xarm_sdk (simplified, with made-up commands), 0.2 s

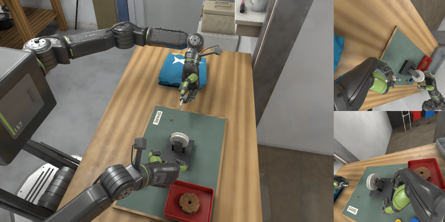R 572 2 83, -12 83 -54, 97 -1 -23, 32, tips 16 14 110, 16 78 111, 6 44 74, -10 41 66, -21 39 59. L 567 258 99, -25 -97 -8, -35 1 94, 15, tips 15 -33 124, 23 -63 125, 6 -62 125, -10 -43 56, -22 -42 51. Base. Camera 664 -398 742, -16 65 -74, 97 25 1
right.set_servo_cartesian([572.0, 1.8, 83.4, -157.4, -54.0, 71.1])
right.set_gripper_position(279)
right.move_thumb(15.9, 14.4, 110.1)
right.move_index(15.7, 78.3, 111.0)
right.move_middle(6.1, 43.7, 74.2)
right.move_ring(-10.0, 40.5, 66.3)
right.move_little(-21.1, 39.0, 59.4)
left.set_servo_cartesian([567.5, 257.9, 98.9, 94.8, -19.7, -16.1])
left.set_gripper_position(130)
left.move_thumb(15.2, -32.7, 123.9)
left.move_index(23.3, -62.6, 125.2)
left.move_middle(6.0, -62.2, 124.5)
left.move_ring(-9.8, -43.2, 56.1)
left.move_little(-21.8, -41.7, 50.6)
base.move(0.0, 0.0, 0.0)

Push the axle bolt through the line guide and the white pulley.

right.set_servo_cartesian([551.6, -4.5, 72.2, -168.7, -41.2, 84.0])
right.set_gripper_position(176)
right.move_thumb(16.7, 22.7, 106.2)
right.move_index(16.5, 73.8, 107.3)
right.move_middle(6.1, 43.6, 73.9)
right.move_ring(-10.0, 40.6, 66.5)
right.move_little(-21.0, 39.3, 59.2)
left.set_servo_cartesian([581.7, 205.4, 95.9, 94.7, -19.5, -15.7])
left.set_gripper_position(0)
left.move_thumb(16.6, -49.3, 118.0)
left.move_index(21.7, -53.8, 122.3)
left.move_middle(5.9, -53.7, 121.1)
left.move_ring(-10.0, -43.0, 56.0)
left.move_little(-21.3, -41.3, 50.8)
